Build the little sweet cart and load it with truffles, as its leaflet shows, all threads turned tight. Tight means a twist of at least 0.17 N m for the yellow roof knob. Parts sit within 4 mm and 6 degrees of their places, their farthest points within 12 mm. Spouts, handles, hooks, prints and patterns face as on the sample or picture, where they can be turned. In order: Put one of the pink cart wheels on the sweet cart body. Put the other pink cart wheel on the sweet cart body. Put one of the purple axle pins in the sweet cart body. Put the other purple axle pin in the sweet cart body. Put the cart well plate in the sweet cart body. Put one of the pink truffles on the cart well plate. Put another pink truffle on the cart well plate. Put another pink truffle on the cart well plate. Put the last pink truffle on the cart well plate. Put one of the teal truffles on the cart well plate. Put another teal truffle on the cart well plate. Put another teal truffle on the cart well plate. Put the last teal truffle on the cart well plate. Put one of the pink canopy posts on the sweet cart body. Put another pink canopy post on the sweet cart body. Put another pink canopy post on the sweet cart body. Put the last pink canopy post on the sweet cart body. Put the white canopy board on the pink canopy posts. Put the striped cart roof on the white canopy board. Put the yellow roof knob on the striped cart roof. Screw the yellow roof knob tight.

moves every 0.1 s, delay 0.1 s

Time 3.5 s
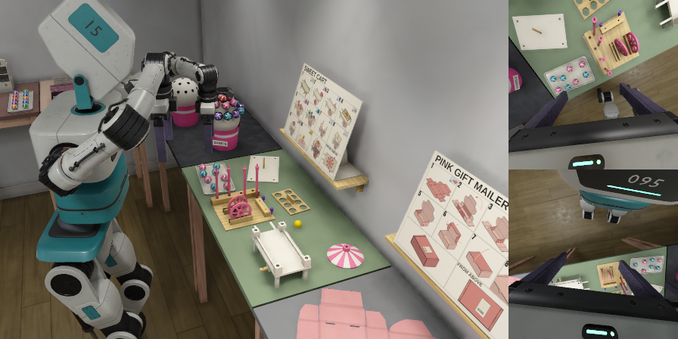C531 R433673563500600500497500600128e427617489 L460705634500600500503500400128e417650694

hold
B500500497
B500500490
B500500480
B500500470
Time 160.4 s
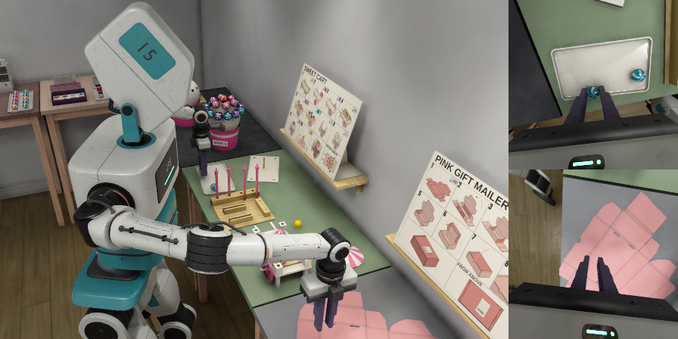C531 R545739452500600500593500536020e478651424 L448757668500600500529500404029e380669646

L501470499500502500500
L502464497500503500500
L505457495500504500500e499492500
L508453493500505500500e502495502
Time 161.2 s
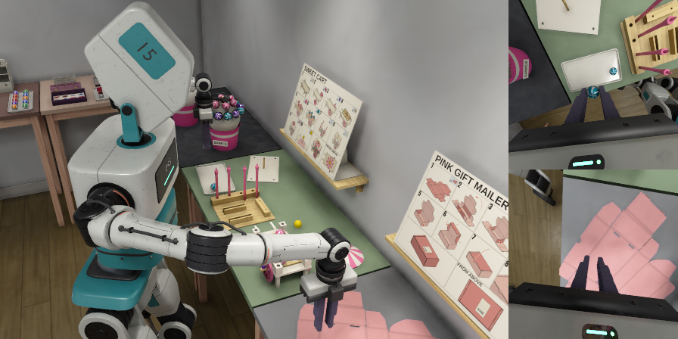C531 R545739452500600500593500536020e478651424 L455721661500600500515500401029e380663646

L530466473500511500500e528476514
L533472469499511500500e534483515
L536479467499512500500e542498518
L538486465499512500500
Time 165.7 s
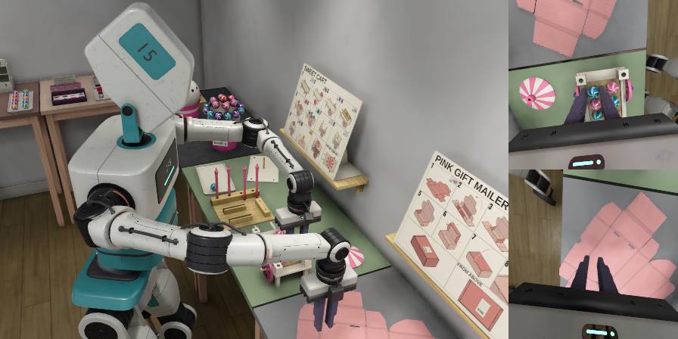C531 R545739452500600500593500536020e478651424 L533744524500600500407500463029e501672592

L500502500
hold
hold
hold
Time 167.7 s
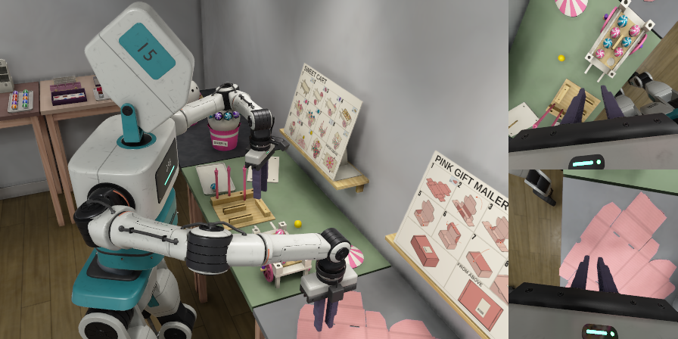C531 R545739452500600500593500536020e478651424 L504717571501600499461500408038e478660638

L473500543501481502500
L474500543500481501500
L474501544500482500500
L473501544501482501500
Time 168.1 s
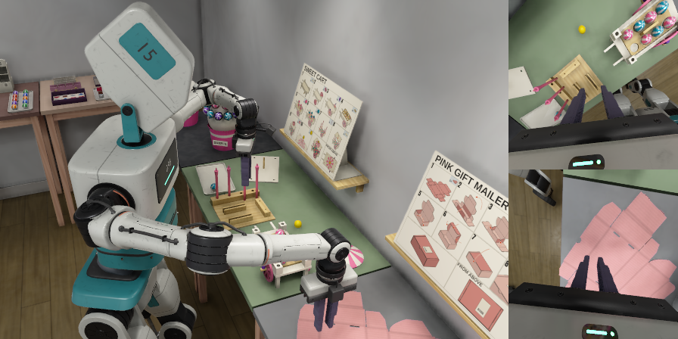C531 R545739452500600500593500536020e478651424 L493717591501600499490499401038e457662653

L474500543501481501500
L475500543500481500500
L474500543500481500500
Re500500500 L474501542501481501500e444507498
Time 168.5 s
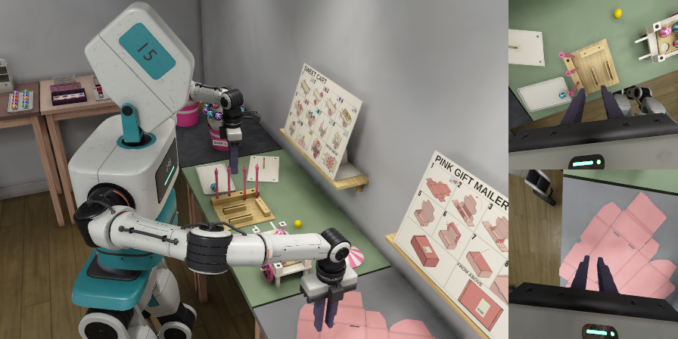C531 R545739452500600500593500536020e478651424 L481717610501600499519499402038e429664660

L475504541501482501500e447509494
L476509541501482501500e450507490
L476517539501481501500
L479524536500481500500
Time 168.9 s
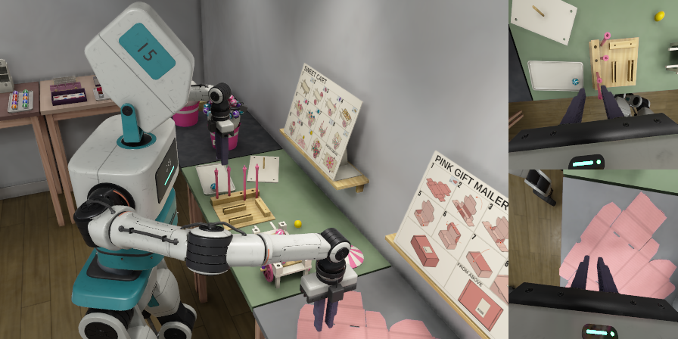C531 R545739452500600500593500536020e478651424 L470720628500600500546500411038e404667657

L482534532500483500500
Re500500500 L485542526501485500500e476501488
L490548517501487500500e488502493
Re500500500 L494548510501490500500e496501498
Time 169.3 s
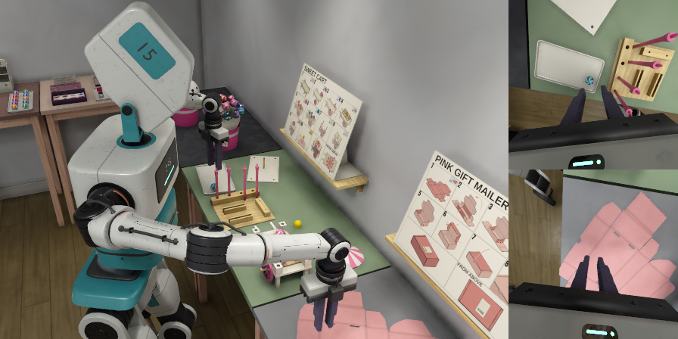C531 R545739452500600500593500536020e478651424 L463737641500600499567499426038e389667651

L497538505501494500500e502500501
L500526501e504500502
L500513500500499500500e501502501
hold
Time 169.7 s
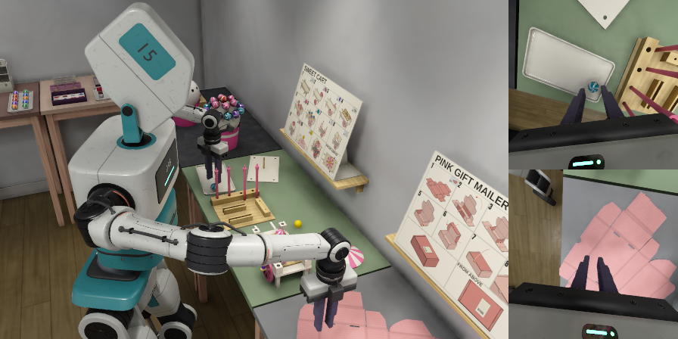C531 R545739452500600500593500536020e478651424 L461752643500600500572500431038e389667651

hold
hold
hold
hold
L501509500
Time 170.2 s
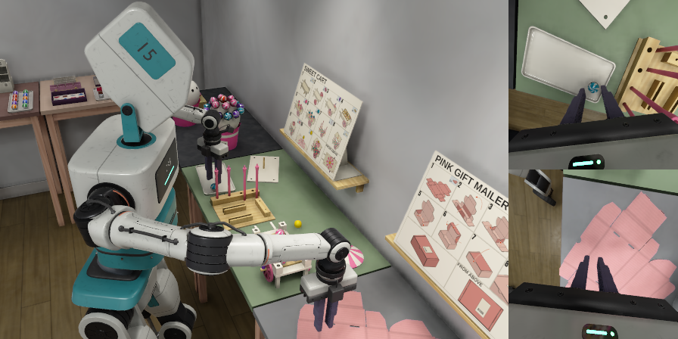C531 R545739452500600500593500536020e478651424 L461752643500600500573500431038e389667651

L501517500
L500518500
L500515500
L500509500
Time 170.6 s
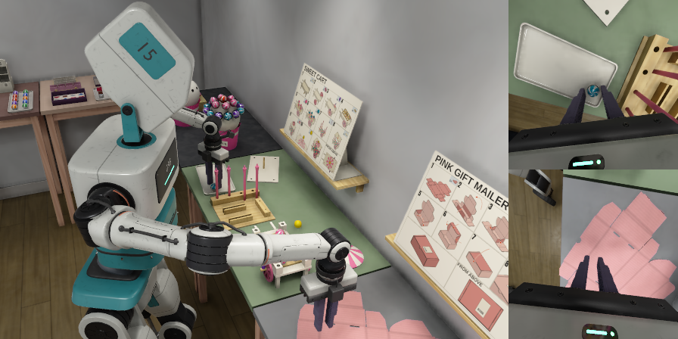C531 R545739453500600500593500536020e478651424 L462759643500600500573500431038e391667652

hold
hold
L500500500500500500497
hold
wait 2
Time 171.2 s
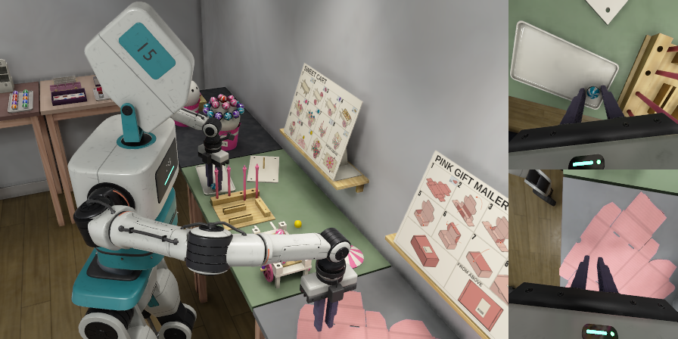C531 R545739452500600500593500536020e478651424 L462760643500600500573500431038e392667653

L500500500500500500496
hold
L500500500500500500497
hold
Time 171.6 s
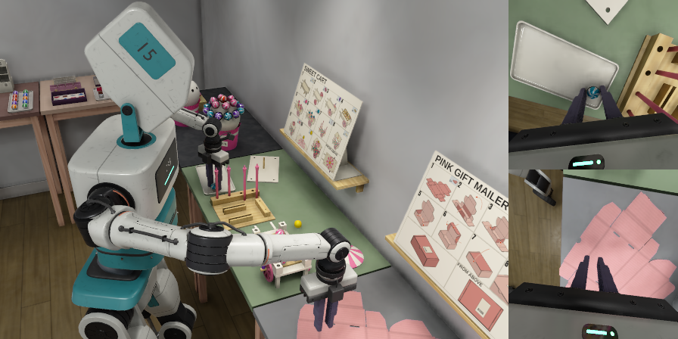C531 R545739452500600500593500536020e478651424 L462760643500600500573500431032e392667653

hold
L500500499500500500497
hold
L500500500
hold
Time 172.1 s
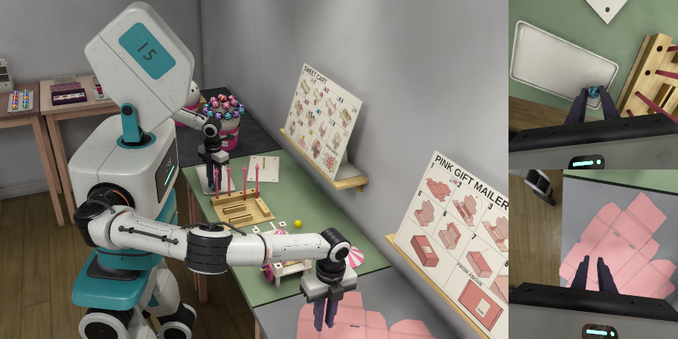C531 R545739452500600500593500536020e478651424 L462760643500600500573500431030e392667653

L500499500
L500495500500500500496
L500489500500500500509
L500483500500501500497e493501497
L500477500500503500500e492503496
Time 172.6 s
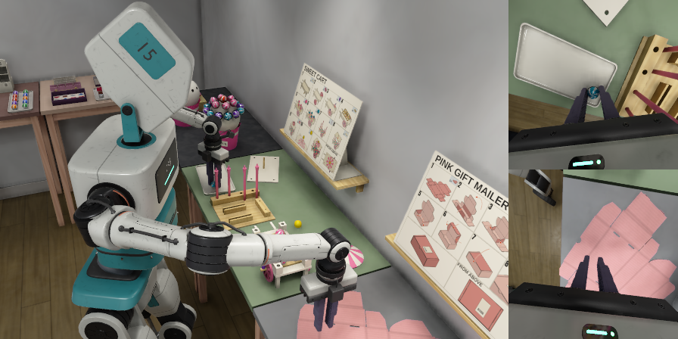C531 R545739452500600500593500536020e478651424 L462757643500600500573500431029e391667652

L501470498500504500496
L501464497500506500509
L503458493500509500509
L506454489500512500509e506499503
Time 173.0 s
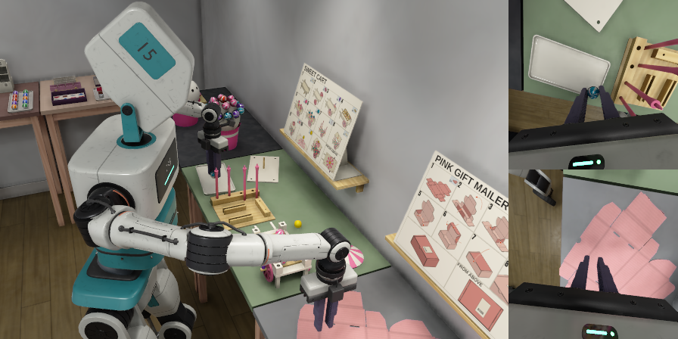C531 R545739452500600500593500536020e478651424 L462742642500600500567500426029e388667651

L509456483500515501509e514502508
L511461478500517501509e523502510
L514469474500518500509e526500512
L515477471499519500509e532498512
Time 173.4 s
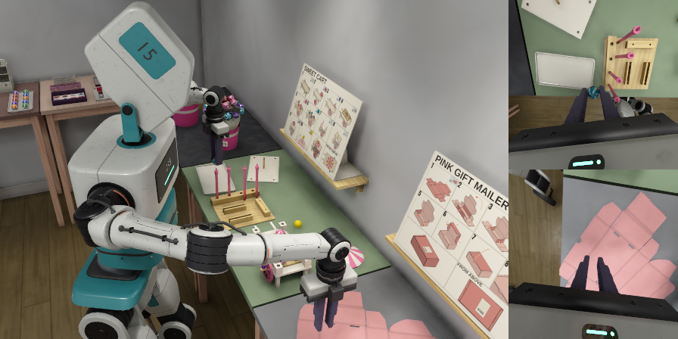C531 R545739452500600500593500536020e478651424 L466723634500600501548500412030e393667653

L515486469499518501509
L518491468500518500509
L518496466500518500509
L518499465499518500509
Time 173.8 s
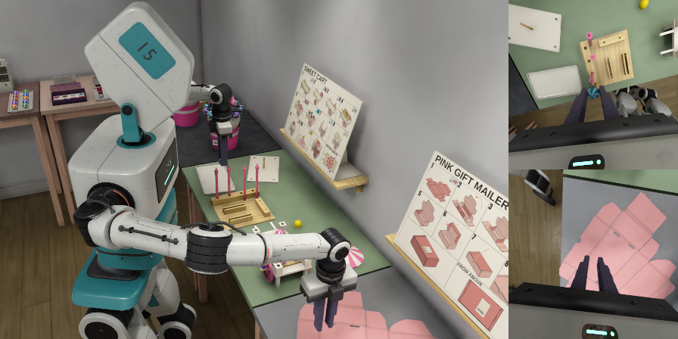C531 R545739452500600500593500536020e478651424 L473718620500600501521501402030e409666658

L518500465499518500509
L518500465499518500509
L518500465500518500509
L518500465500518499509
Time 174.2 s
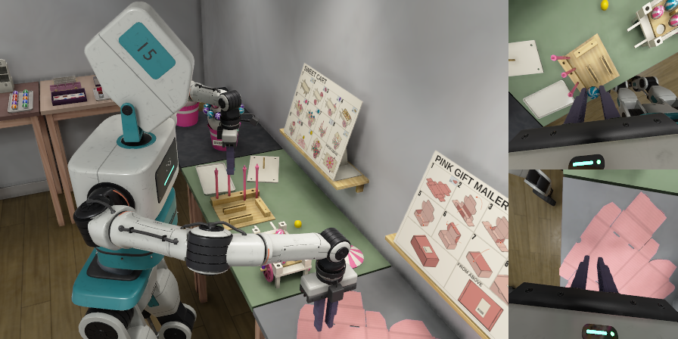C531 R545739452500600500593500536020e478651424 L481718604499600500493500400030e430663660

L519500465499518499509
L519500465499518500509
L518500465500519500509
L518500465500518500509e543496480
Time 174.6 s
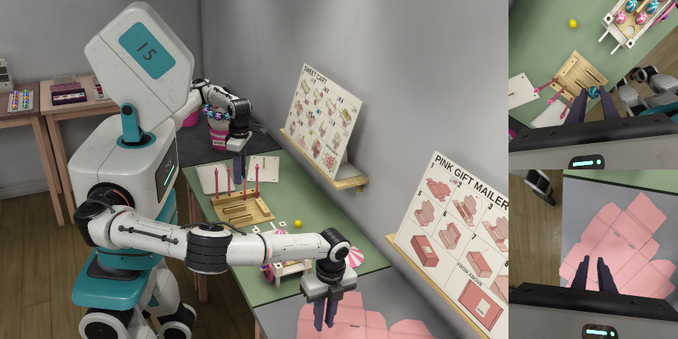C531 R545739453500600500593500536020e478651424 L490718589500600501466500406030e452662655

L518500466499518500509e539494477
L518500466499518499509
L518500466499518499509
L518500465499518500509
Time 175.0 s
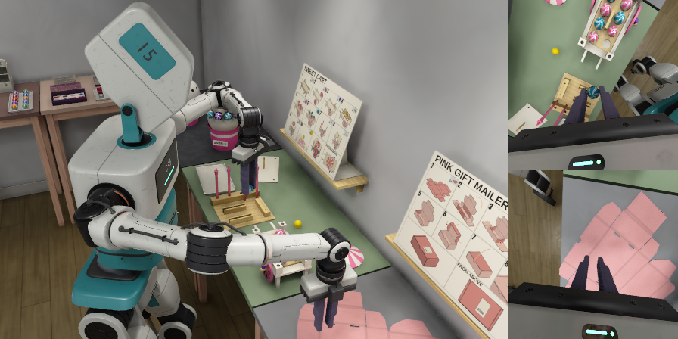C531 R545739452500600500593500536020e478651424 L497718573500600500441500420030e471661644

L518500465500518500509
L518501466500518499509
L517506467499518499509
L516512469499518499509
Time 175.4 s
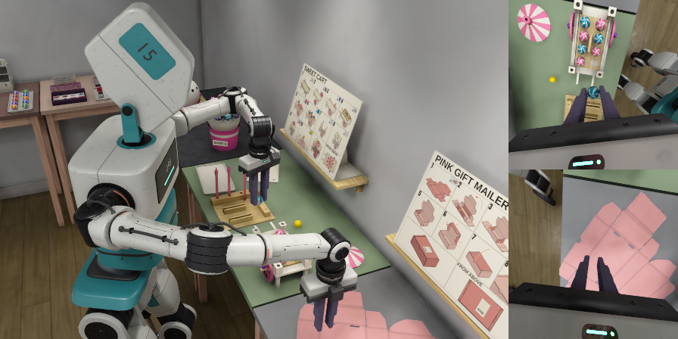C531 R545739452500600500593500536020e478651424 L505718558500600501420500439030e485661631

L514521474500516499509
L511528480500514500509e511510483
L506529488499510500509
L503526495499506499509
